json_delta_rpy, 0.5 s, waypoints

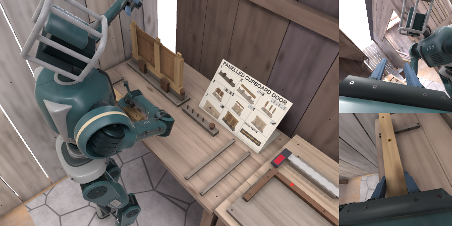R 281 273 37, -11 66 -75, 99 16 0, 45. L 368 214 608, -40 -90 16, -61 13 -78, 48. Base. Camera -50 -770 1170, 34 56 -75, 86 -51 1

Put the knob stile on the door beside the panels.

{"right": {"position": {"x": 42.4, "y": -31.9, "z": 86.7}, "rotation": {"roll": 3.2, "pitch": -8.1, "yaw": 2.9}, "grip": 0.31}, "left": {"position": {"x": 63.7, "y": -34.4, "z": 9.3}, "rotation": {"roll": 23.8, "pitch": 23.7, "yaw": 8.2}}}
